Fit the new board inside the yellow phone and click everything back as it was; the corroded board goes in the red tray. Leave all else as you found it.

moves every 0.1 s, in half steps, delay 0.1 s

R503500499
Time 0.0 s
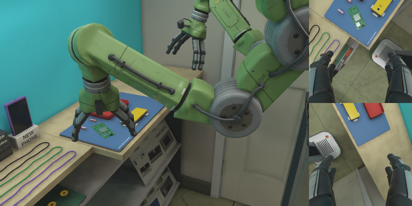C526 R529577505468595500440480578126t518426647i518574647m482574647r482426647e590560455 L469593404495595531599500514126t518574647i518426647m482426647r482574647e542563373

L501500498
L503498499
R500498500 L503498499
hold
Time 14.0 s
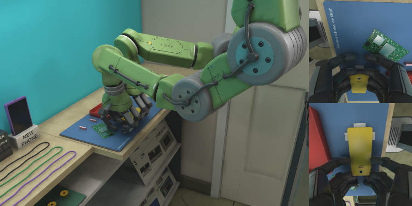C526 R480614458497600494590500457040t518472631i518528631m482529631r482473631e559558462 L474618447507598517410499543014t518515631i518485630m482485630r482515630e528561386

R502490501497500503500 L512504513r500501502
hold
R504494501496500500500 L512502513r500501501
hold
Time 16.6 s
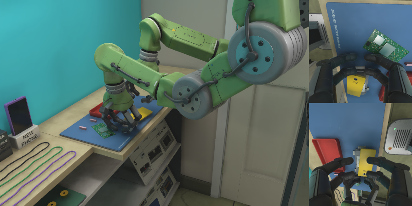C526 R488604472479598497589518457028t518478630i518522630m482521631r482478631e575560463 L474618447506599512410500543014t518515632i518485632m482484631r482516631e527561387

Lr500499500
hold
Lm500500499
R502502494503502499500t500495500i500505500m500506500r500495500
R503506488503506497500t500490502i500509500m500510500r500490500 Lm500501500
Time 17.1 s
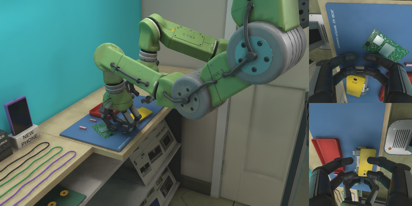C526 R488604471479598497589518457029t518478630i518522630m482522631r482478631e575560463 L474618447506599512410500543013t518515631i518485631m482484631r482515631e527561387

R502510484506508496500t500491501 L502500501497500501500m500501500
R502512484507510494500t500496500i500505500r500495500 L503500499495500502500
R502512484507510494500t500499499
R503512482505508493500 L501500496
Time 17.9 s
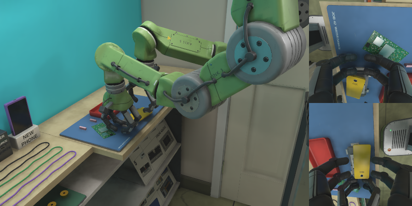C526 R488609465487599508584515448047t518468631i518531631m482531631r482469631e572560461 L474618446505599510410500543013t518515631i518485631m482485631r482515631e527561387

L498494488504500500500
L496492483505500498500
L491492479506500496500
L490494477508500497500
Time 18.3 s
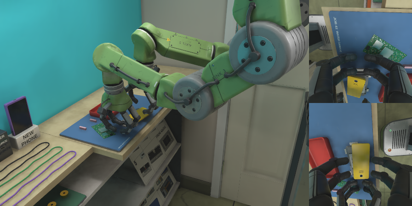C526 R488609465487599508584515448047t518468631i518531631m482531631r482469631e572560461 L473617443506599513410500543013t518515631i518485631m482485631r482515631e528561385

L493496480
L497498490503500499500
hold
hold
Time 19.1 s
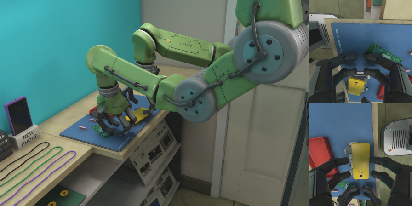C526 R488611464486599507584515447047t518468631i518531631m482531631r482469631e573561462 L472617441508598516410500543013t518515631i518485631m482485631r482515631e528561384

R498518495
R499516497
R500514500
hold
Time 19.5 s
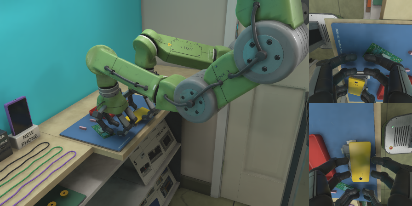C526 R487615464484599505583516447047t518468631i518531631m482531631r482469631e574562462 L472617441508598516410500543013t518515631i518485631m482485631r482515631e528561384

hold
hold
Rt500505500i500495500m500495500r500505500
Rt500510500
Rt500506500i500495500m500495500r500505500
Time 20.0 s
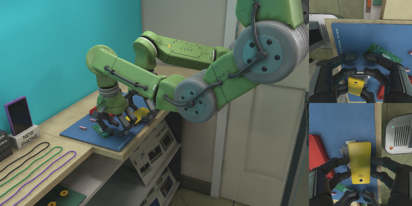C526 R487615464484599505583516447041t518472631i518529631m482529631r482472631e574562462 L472617441508598516410500543013t518515631i518485631m482485631r482515631e528561384

Rt500501499i500497499m500497499r500502499
Rt500503498i500492497m500493497r500505498
Ri500493497
R502502501m500494498
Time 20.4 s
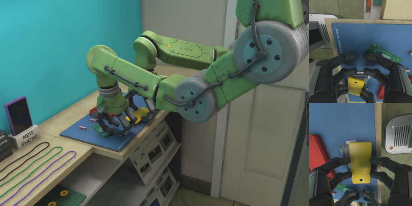C526 R487615464484599505583516447041t518472631i518529631m482529631r482472630e574562462 L472617440508598516410500543013t518515631i518485631m482485631r482515631e528561384

Rt500504498
Ri500492497m500493498r500506498
Rt500505498r500507498
Rt500506497i500491496m500491497r500508497
R501496503i500490496m500490497r500509497
R500484506503498499500
R500476522505494498500t500508497i500488495m500489496r500511496
R507474546508492497500i500487495m500488495r500512496
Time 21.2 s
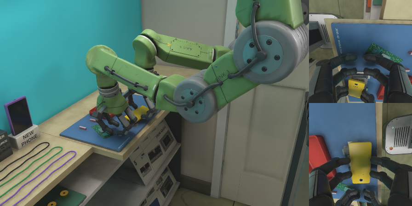C526 R487613466484599506584516449041t518472631i518529631m482529631r482472630e573562462 L471617441508598516410500543013t518515631i518485631m482485631r482515631e528561384

R517480571509490495500
R525488588507490494500t500509496i500486494m500486495r500513495
R532498592501492492500
R536504594494492489500
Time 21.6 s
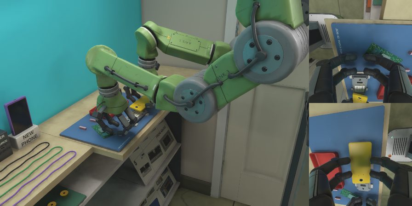C526 R492611486489599507589513456041t518472631i518529631m482529631r482472631e574560464 L472617441508598516410500543013t518515631i518485631m482485631r482515631e528561384

R529516578488494487500
R519534551490498483500
R510538523493500484500
R504530506
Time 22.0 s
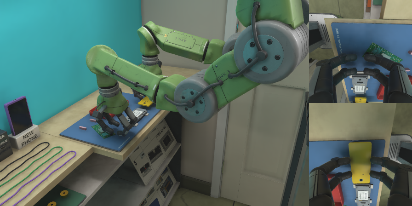C526 R496616495499600500590501457041t518472631i518529631m482529631r482472631e569559468 L472617441508598516410500543013t518515631i518485631m482485631r482515631e528561384

R503516499501500498500t500505499i500493498m500493498r500507498
R503506497t500501500i500499500m500499500r500501500
Rt500499500i500501500m500501500r500499500
Rt500498500i500502500m500502500r500498500
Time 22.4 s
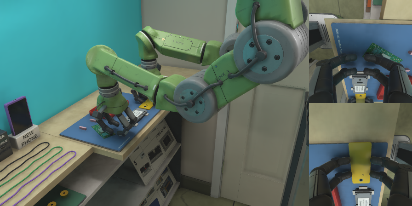C526 R496618495500600500590500457041t518471631i518528631m482528631r482472631e568559468 L472617441507598516410500543013t518515631i518485631m482485631r482515631e528561384

Rt500497500i500503500m500503500r500497500
hold
Rr500498500
hold
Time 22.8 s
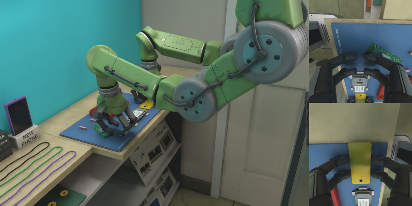C526 R496619495500600500590500457047t518468631i518531631m482531631r482469631e568560468 L472617441508598516410500543013t518515631i518485631m482485631r482515631e528561384

R502496501t500498502i500503503m500503503r500497503
R502492501
R501490498t500496505i500505506m500505506r500495506
R501488498
R501490498t500497504i500504505m500504505r500496505
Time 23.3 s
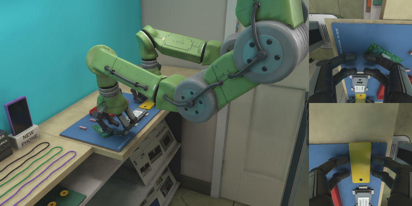C526 R496617495500600500590500457055t518465635i518536636m482536636r482464636e568559468 L472617441508598516410500543013t518515631i518485631m482485631r482515631e528561384

R502490501t500496506i500504506m500504506r500495506
Rt500497505
hold
R501498498r500500501
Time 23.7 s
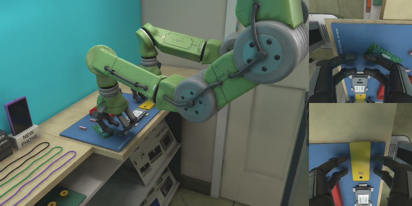C526 R496616495500600500590500457064t518461642i518541642m482541642r482458642e568559468 L472617441508598516410500543013t518515631i518485631m482485631r482515631e528561384

hold
Rt500498500
R503494499
R503484499
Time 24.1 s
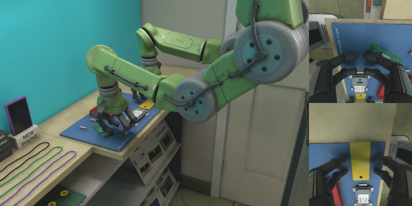C526 R496616495500600500590500457065t518460642i518541642m482541642r482459643e568559468 L472617441508598516410500543013t518515631i518485631m482485631r482515631e528561384

R501468498501500503500
R501452496501500507500
R498450484504500512500
R490460466505500519500
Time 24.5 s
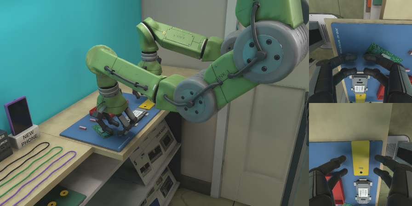C526 R496608495496600501590504457066t518459642i518541642m482541642r482459643e571557467 L472617441508598516410500543013t518515631i518485631m482485631r482515631e528561384

R482476448506500524500t500505495i500495493m500495493r500505493
R477488435504500523500t500505493
R470496423500500517500t500504494i500496493m500496493r500505493
R465500415495498507500t500502497i500496493m500496493r500505493
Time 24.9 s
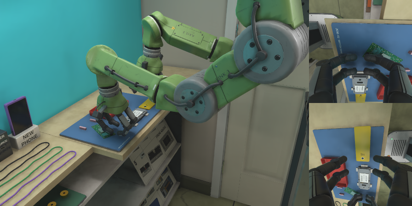C526 R491604483480598505588520458056t518464637i518536636m482536636r482464636e576560463 L472617441508598516410500543013t518515631i518485631m482485631r482515631e528561384

R464500417495498496500i500496495
R467502422495500485500t500501498m500498497
R470508434494500478500t500502496
R475520449494500476500t500503497
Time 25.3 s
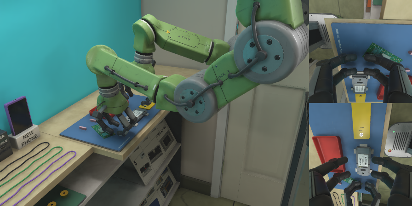C526 R484604466486599502589513457050t518465634i518531631m482532631r482469631e566558462 L472617441507598516410500543013t518515631i518485631m482485631r482515631e528561384

R486528466497500480500t500502502i500496499m500495499r500504499
R496530483499500487500t500500502i500501500m500499500r500500501
R501524498499500493500t500501498i500501500m500501500r500499500
R504512501
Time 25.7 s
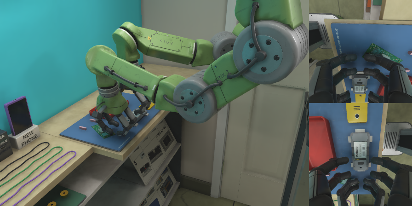C526 R481611460500600500590500457047t518467634i518530630m482530630r482470631e558557461 L471617440508598516410500543013t518515631i518485631m482485631r482515631e528561384

Rr500499500
hold
hold
hold
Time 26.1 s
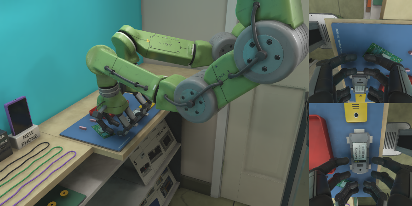C526 R481611460500600500590500457047t518469630i518531630m482532630r482468631e558557461 L472617441508598516410500543013t518515631i518485631m482485631r482515631e528561384

R500508496
R497516492
R499520493500502500500
R498518495
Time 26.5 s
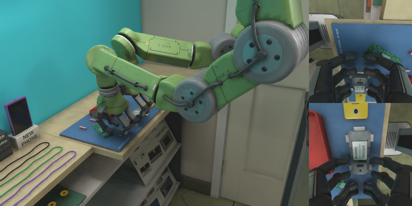C526 R480614459500600500590499457047t518469630i518531630m482532630r482468631e557558461 L472617441508598516410500543013t518515631i518485631m482485631r482515631e528561384

R500516496
R501512498
hold
hold
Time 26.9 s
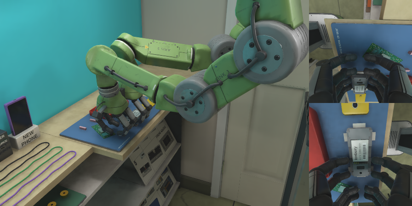C526 R480617458501600500590499456047t518469630i518531630m482532630r482468631e557559461 L472617441508598516410500543013t518515631i518485631m482485631r482515631e528561384

hold
Rt500504500i500495500m500495500r500505500
hold
Rt500505500i500495500m500495500r500505500
R503500499t500503499i500496499m500497499r500503499
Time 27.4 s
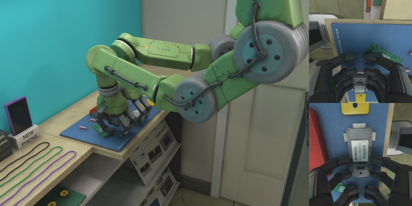C526 R480617458500600500590500456042t518471631i518529631m482529630r482472631e557559461 L472617441508598516410500543013t518515631i518485631m482485631r482515631e528561384

Rt500504498i500495498m500495498r500505498
hold
Ri500495498
Ri500494498m500494498r500505498
Rt500505499i500493498m500493498r500506498
Rt500505498i500492497m500492497r500507497
hold
R503500499499500502500t500507498i500490497m500490497r500509497
R503496499497498503500
R504492501492498503500t500508497i500488496m500489496r500511496
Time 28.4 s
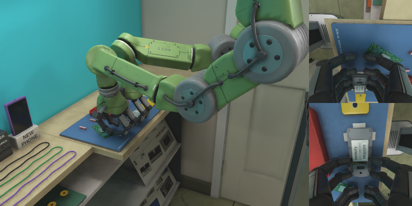C526 R480617458500600499590500457041t518471631i518529630m482528630r482472630e558559461 L472617441508598516410500543013t518515631i518485631m482485631r482515631e528561384

R504490501491500505500i500487495m500488495r500512496
R504488501491500505500
R502486501491500505500t500510496i500485494m500486494r500513495
R502486501492500503500m500485494r500514494
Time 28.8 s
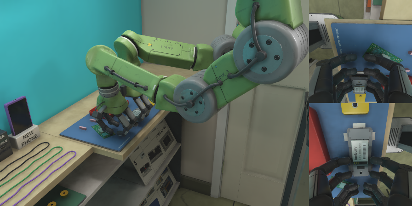C526 R480615458496600493590500457041t518471631i518529630m482528630r482472630e560559462 L472617441508598516410500543013t518515631i518485631m482485631r482515631e528561384

R502488501t500511495i500484493m500484493r500515493
R502492501
R502496501t500512495i500482492m500482492r500517493
hold
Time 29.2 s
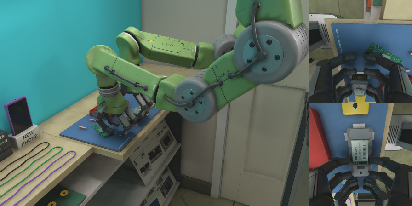C526 R480613459495599490590500457041t518472631i518529630m482529630r482472630e560559462 L472617441508598516410500543013t518515631i518485631m482485631r482515631e528561384

Rt500513494i500480491m500481491r500518492
Rt500514494m500480491r500519492
R503488499499500502500i500479490r500520491
R503472499500500506500m500479490
R508462512501500513500
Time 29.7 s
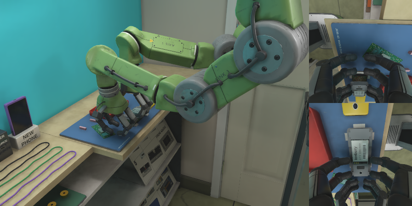C526 R480611459494599490590501457041t518472631i518529630m482529630r482472630e561559462 L471617441508598516410500543013t518515631i518485631m482485631r482515631e528561384

R518458535503500520500
R532466560507500526500
R541482581510502530500e584510501
R545494591512502524500e577508496
